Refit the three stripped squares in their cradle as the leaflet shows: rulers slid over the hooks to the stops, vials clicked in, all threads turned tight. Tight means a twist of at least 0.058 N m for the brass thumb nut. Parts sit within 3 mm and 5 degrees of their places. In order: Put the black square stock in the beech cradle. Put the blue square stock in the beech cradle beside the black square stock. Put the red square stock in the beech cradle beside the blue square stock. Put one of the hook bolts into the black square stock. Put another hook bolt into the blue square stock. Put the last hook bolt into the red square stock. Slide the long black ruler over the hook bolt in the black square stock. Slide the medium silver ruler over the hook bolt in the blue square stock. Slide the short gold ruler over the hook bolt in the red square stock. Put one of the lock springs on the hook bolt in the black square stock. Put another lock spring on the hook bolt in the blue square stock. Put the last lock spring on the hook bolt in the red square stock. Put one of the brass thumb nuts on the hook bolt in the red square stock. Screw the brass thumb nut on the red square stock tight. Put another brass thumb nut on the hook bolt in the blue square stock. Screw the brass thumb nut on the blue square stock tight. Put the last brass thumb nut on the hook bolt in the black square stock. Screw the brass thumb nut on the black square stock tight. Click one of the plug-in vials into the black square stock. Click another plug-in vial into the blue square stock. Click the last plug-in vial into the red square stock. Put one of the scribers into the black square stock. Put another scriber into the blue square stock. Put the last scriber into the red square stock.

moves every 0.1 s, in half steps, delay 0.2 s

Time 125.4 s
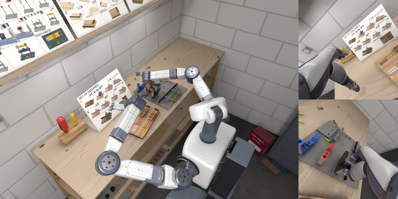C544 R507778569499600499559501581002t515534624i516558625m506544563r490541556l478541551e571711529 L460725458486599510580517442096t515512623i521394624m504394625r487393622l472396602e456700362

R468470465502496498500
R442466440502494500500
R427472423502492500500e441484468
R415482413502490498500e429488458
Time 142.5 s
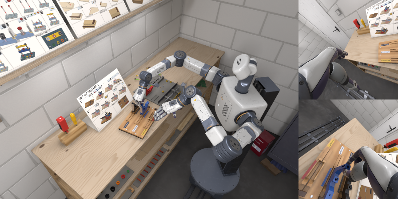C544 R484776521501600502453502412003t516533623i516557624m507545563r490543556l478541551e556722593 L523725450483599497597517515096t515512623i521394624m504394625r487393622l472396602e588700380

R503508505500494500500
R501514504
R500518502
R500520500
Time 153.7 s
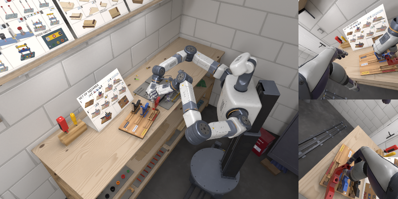C544 R509767532499600498452498412002t515533624i516557625m507545563r490543556l478542551e582716607 L516725496483599503597517483096t515512623i521394624m504394625r487393622l472396602e554701408

B500500446
B500500459
B500500473
B500500487
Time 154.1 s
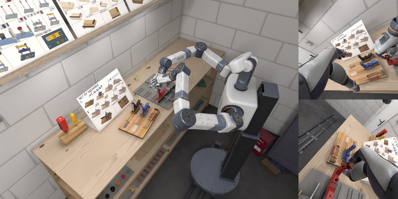C544 R517767555499600499438498421002t515533624i516557625m507545563r490543556l478542551e601716617 L518725518484599505593517467096t515512623i521394624m504394625r487393622l472396602e542700425

hold
hold
hold
hold
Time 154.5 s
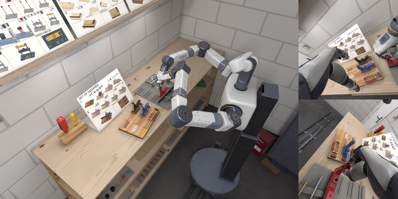C544 R519766558499600499436499423002t515533624i516557625m507545563r490543556l478542551e604716618 L518725521484599506592517465096t515512623i521394624m504394625r487393622l472396602e540701428

hold
R494488480500498500500 L493484482
R485480459500494500500 L485472459
R473482428500490500500 L473468426
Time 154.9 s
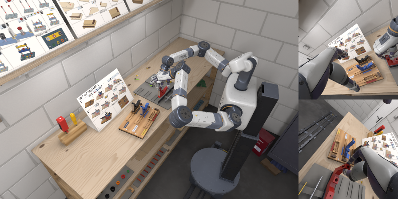C544 R519766557499600499437499423002t515533624i516557625m507545563r490543556l478542551e603716617 L518725520484599506592517465096t515512623i521394624m504394625r487393622l472396602e540701427

R465494408500486500500e442498442 L464478401
R461508395500486500500e434504430 L458490390
R459514396500486500500e437506425 L458500390
R460522399500486500500e440516421 L461510397
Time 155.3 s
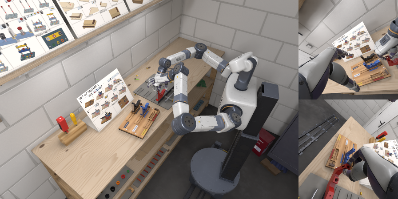C544 R512764541499600499443498418002t515533624i516557625m507545563r490543556l478542551e593715607 L512720503484598506592517465096t515512623i521394624m504394625r487393622l472396602e544704413

R462526401500486502500e444522420 L467518408
R465532406500486502500e450528421 L476526432
R469536417500488502500e455528424 L485528459
R479534441500492500500 L493518482
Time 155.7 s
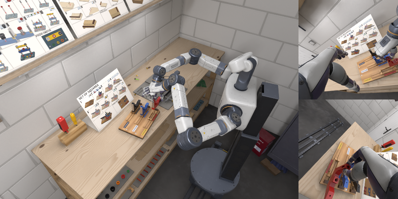C544 R505769521499600499451498413003t515533624i516557625m507545563r490543556l478542551e581719591 L505723485484599506592517465096t515512623i521394624m504394625r487393622l472396602e551711398

R486530467
R494518487500498502500
hold
hold
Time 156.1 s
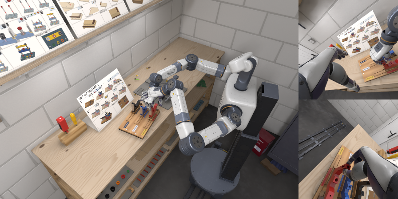C544 R501775513499600498455498411003t515533624i516557625m507545563r490543556l478542551e577724583 L504725483484599506592517465096t515512623i521394624m504394625r487393622l472396602e552713396

L500500500
hold
R500500500
R498504500
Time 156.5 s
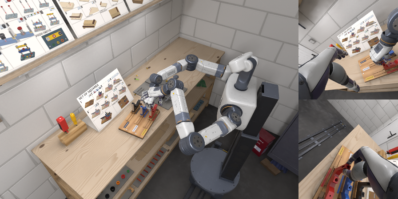C544 R502775513499600498455498411003t515533624i516557625m507545563r490543556l478542551e577724583 L504725483484599506592517465096t515512623i521394624m504394625r487393622l472396602e552713396

R498510500
R498518500
R500520500
R500518498
R500512498500500498500
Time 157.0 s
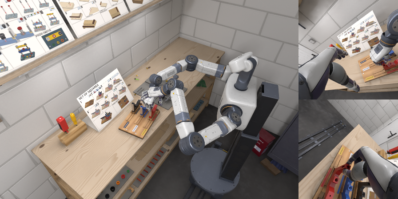C544 R501778513499600498455498411002t515533624i516557625m507545563r490543556l478542551e577726583 L504725483484599506592517465096t515512623i521394624m504394625r487393622l472396602e552713396

hold
hold
hold
Rt503528489i506471486
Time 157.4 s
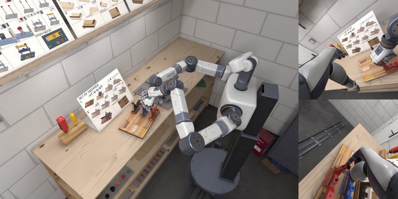C544 R501780513500600498455498411002t515533624i516557625m507545563r490543556l478542551e577727582 L504725483484599506592517465096t515512623i521394624m504394625r487393622l472396602e552713396

Rt501510497i502490496
Rt500499500i500501500
Rt500497500i499503500
Rt500496500i499504500
Rt500488499i499513499m500499505r500498504l501498503
Rt500491500m500499504l501497505
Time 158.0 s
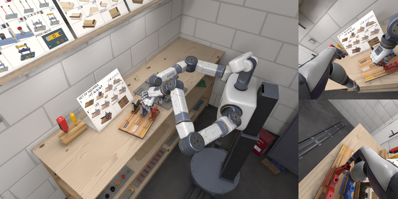C544 R501780513500600498455498411007t515530624i515561626m507545563r490543556l478542551e577727582 L504725483484599506592517465096t515512623i521394624m504394625r487393622l472396602e552713396

Rt500495500i500507500m500499508r500498507l500499503
Rm500500506r500500504l500499505
R500494500t500501500m500500506r500500504
R500482500m500500502l501499504
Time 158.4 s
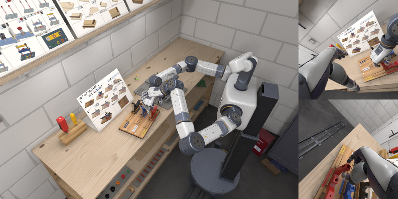C544 R501780513500600498455498411021t515521624i515572625m507543570r490541562l478540555e577727582 L504725483484599506592517465096t515512623i521394624m504394625r487393622l472396602e552713396

R500464500m500500502r500500502
R500452500e503466496
R500462500r500499501e501474496
Rr500499501
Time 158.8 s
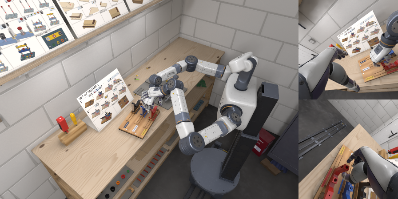C544 R501775513499600498455498411020t515522624i515572625m507543574r490541565l479539559e577723582 L504725483484599506592517465096t515512623i521394624m504394625r487393622l472396602e552713396

hold
hold
hold
R504494523500512500500t500504500i500495500
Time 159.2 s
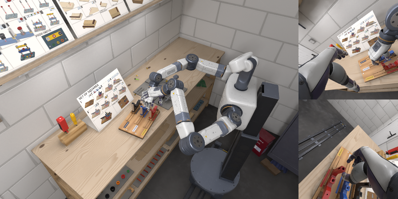C544 R501772513500600498455498411020t515522624i515572625m507543574r490540566l479539560e577722582 L504725483484599506592517465096t515512623i521394624m504394625r487393622l472396602e552713396

R507488550500524500500
R511488583500538500500i500495500
R515496603500546500500t500503501i500497500e550456579
R515504613500552500500t500507499i501491498m500500499r500500499l500500499
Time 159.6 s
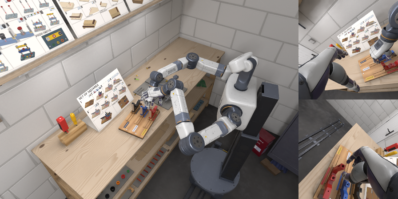C544 R502771518499600499446499416015t515525624i515568626m507543574r490540566l479539560e581719590 L504725483484599506592517465096t515512623i521394624m504394625r487393622l472396602e552713396

R515508615500554500500t500502500i500499500m499500500r500501500l500501500
R515510613500554500500r500500501
R515512615502554498500m500500501r500500501e552458547
R515514613500554498500e550458538
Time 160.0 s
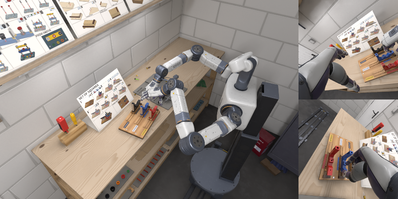C544 R505771540499600499421498439008t515530624i516563625m506543574r490540566l479539559e592711604 L504725483484599506592517465096t515512623i521394624m504394625r487393622l472396602e552713396

R515516613500552498500e545464531
R516518611500552500500l500499500e543472529
R515518613502552500500e541488532
R513518612502554498500e536504533
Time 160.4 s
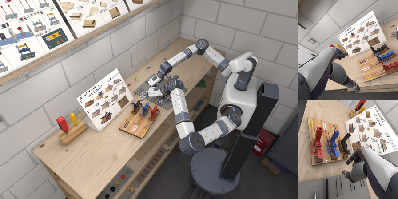C544 R508774562499600499404499471011t515528624i515565626m506543574r490540566l479540560e601704611 L504725483484599506592517465096t515512623i521394624m504394625r487393622l472396602e552713396

R513520612500554498500e534520537
R514522610500552500500e534526537
R513522612500552500500
R515526613500552498500
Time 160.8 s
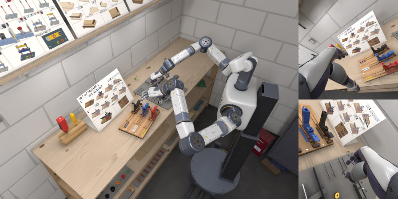C544 R511778584500600500400500506011t515528624i515565626m506543574r490540566l478539560e608706618 L504725483484599506592517465096t515512623i521394624m504394625r487393622l472396602e552713396

R514528610500552498500e518528522
R513530604502550500500e516534521
R513530594502544500500e508526514
R510530573502534500500
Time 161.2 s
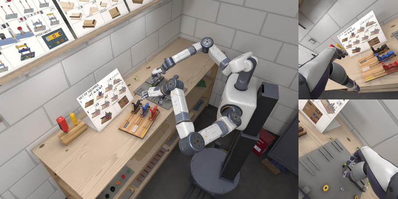C544 R513783606500600499408500540011t515528624i515565626m506543574r490540566l478539560e612712623 L504725483484599506592517465096t515512623i521394624m504394625r487393622l472396602e552713396

R505526548500522500500
R502516521500510500500
hold
hold
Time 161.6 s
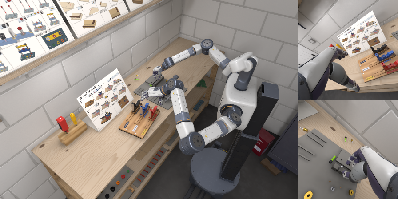C544 R515788619500600500419500558011t515528624i515565626m506543574r490540566l478539560e613715624 L504725483484599506592517465096t515512623i521394624m504394625r487393622l472396602e552713396

hold
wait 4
R492520488
R486538479
R487542481500500498500
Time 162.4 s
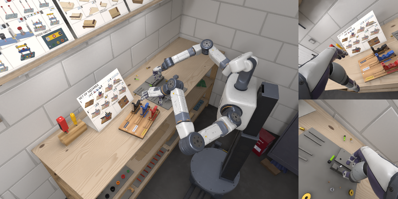C544 R515789619500600500419500559011t515528624i515565626m506543574r490540566l478539560e612715623 L504725483484599506592517465096t515512623i521394624m504394625r487393622l472396602e552713396

R493528493
R498518500
R502516500
hold
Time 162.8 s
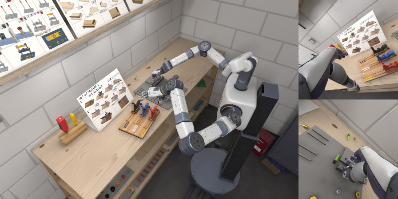C544 R513795616501600500419500559011t515528624i515565626m506543574r490540566l478539560e609718622 L504725483484599506592517465096t515512623i521394624m504394625r487393622l472396602e552713396

R500504500
hold
Rt500505500i500495500
hold
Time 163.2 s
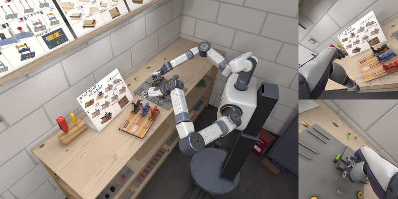C544 R513797616500600500419500559011t515528624i515565626m506543574r490540566l478539560e608719622 L504725483484599506592517465096t515512623i521394624m504394625r487393622l472396602e552713396

Ri500494500
Rt500504500i501494500
Rt500504500i501494500
Rt500504500i500500499
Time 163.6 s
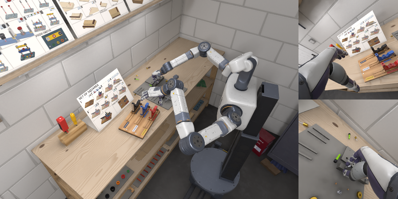C544 R513797616500600500419500559002t515534624i516559626m506543574r490540566l478539560e609719622 L504725483484599506592517465096t515512623i521394624m504394625r487393622l472396602e552713396

Rt500504500i500501499
R500502500t500504500
Rt500501500i500499500
Rt500504498i500495499m500500499r500500499l500501499
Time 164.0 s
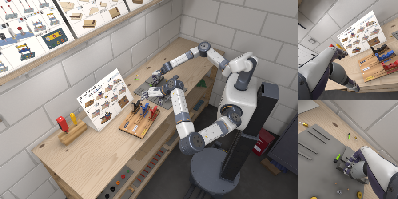C544 R513797616500600500419500559000t515538625i516557625m506543574r490540566l478539560e609719622 L505725483484599506592517465096t515512623i521394624m504394625r487393622l472396602e552713396

Rt501509496i502491497m500500497r500500497l501500497
Rt501511496i502490496l501501497
R500500500m500500497r500500497
R500494500i501491497m500500497r500500497l501500498
R500486500m500500497r500500497l500500498
R498478500m500500497r500500497l500500498
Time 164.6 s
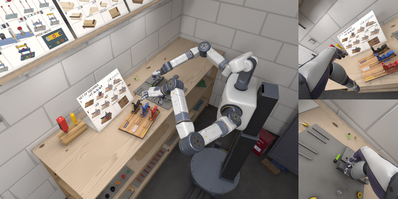C544 R513797616500600500419500559000t515538624i517556625m507544571r490540563l479540556e609719622 L504725483484599506592517465096t515512623i521394624m504394625r487393622l472396602e552713396

R500474500e502484498
R500476500m500500497r500501497l500501498e504484499
R500476500e502486498
R500476500m500500497r500501498l500501498e502486498
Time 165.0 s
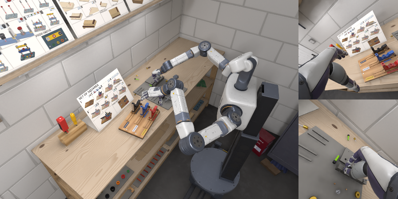C544 R513793616500600500419500559000t515539624i516555625m507544568r490540560l479540554e609716622 L504725483484599506592517465096t515512623i521394624m504394625r487393622l472396602e552713396

R500476500e504486499
R500484500m500501498r499501499l500501499e502494500
hold
hold
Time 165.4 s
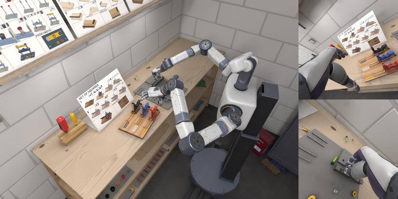C544 R513789616500600500419500559000t515539624i516555625m507544564r490541557l478541552e610714622 L504725483484599506592517465096t515512623i521394624m504394625r487393622l472396602e552713396

Rm500500499r500501499l500500499
hold
R496492489
R485480471
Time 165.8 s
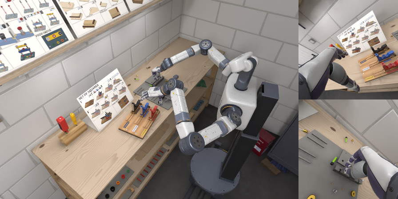C544 R513788616500600500419500559000t515539624i516555625m507545563r490542556l478542551e610714622 L504725483484599506592517465096t515512623i521394624m504394625r487393622l472396602e552713396

R472470444500498502500
R458468419502494502500e455482461
R449472403e445482449
R445476396502494500500e438486439
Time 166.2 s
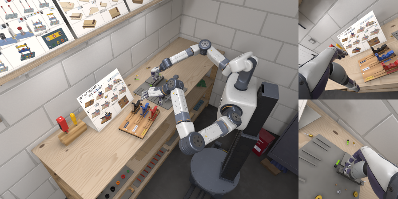C544 R508784607499600500418499557000t515539624i516555625m507545563r490543556l478542551e605712618 L504725483484599506592517465096t515512623i521394624m504394625r487393622l472396602e552713396

R445482394502494500500e439494435
R445484394502492502500e441498434
R445486394502492502500e444502430
R446486396500494502500e445504426
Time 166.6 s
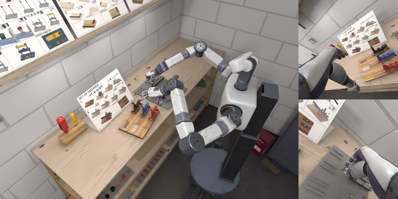C544 R497779586499600502416498554000t515539624i516555625m507545563r490543556l478542551e593710605 L504725483484599506592517465096t515512623i521394624m504394625r487393622l472396602e552713396

R447488394500494502500e446508420
R445490394502494502500e449514415
R445494394502494502500e452518409
R445496394501494504500
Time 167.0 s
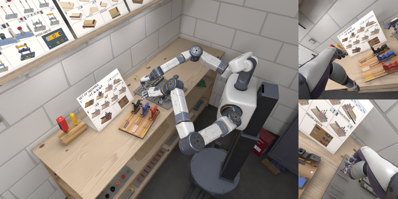C544 R487777566498600502413497550000t515539624i516555625m507545563r490543556l478542551e583712590 L504725483484599506592517465096t515512623i521394624m504394625r487393622l472396602e552713396

R446498398501492504500e458542409
R450504401e463562407
R458510419500496502500e471564417
R470518443500496502500e481554437
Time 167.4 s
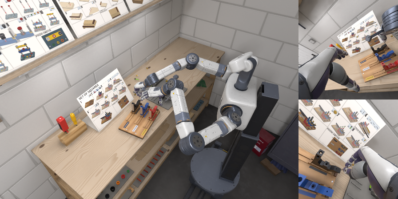C544 R476777546496600502411495546000t515539624i516555625m507545563r490543556l478542551e574720572 L504725483484599506592517465096t515512623i521394624m504394625r487393622l472396602e552713396

R483516470e491534464
R494508489e495514485
Re498502498
hold
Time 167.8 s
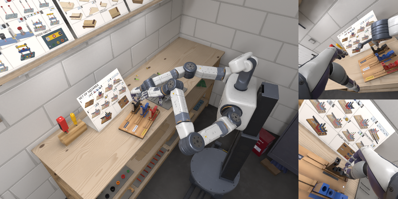C544 R472779538496600502411495545000t515539624i516555625m507545563r490543556l478542551e572727563 L504725483484599506592517465096t515512623i521394624m504394625r487393622l472396602e552713396

R500500500
hold
R498508502
R497514504e498518500
R500516502e498520502
